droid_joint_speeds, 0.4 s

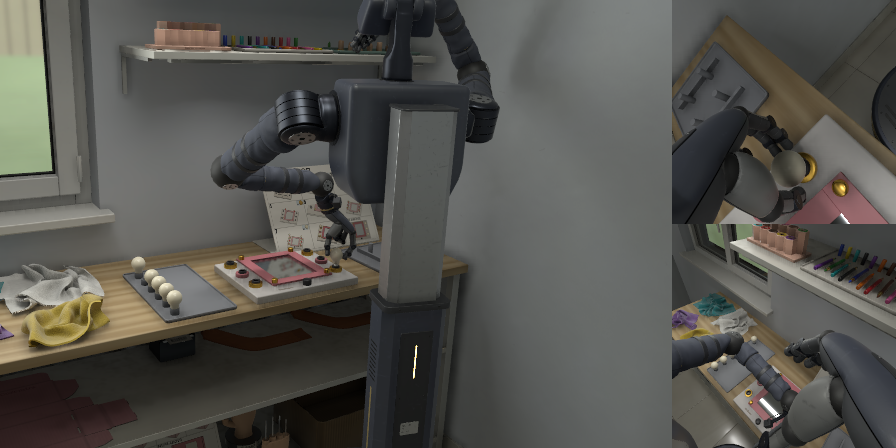R joints 104 28 -33 113 -68 97 -109, 288 -28 1459, -33 38 -87, 76 65 0, 96, tips 15 -12 123, 21 106 124, 4 106 125, -13 107 122, -28 104 102. L joints 55 25 -89 97 61 -58 -14, 409 6 842, -1 25 -97, -7 97 25, 41, tips 15 -19 124, 24 -75 125, 6 -75 126, -10 -40 63, -21 -39 58. Torso joints 799. Base. Camera -1414 618 1503, 91 -30 -28, -30 -95 5

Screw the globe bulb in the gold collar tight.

[0.00, 0.00, 0.00, 0.00, 0.00, 0.00, 0.00, 0.00, 0.000, 0.000, 0.000, 0.000, 0.000, 0.000, 0.000, 0.000, 0.000, 0.000, 0.000, 0.000, 0.000, 0.000, 0.000, -0.41, -0.02, 0.31, 0.28, -1.16, -0.55, 2.26, 0.67, -0.001, -0.011, 0.000, 0.000, 0.011, 0.000, 0.000, 0.012, 0.000, 0.000, 0.000, 0.006, 0.000, 0.000, 0.000, 0.001, 0.000, 0.000, 0.000]
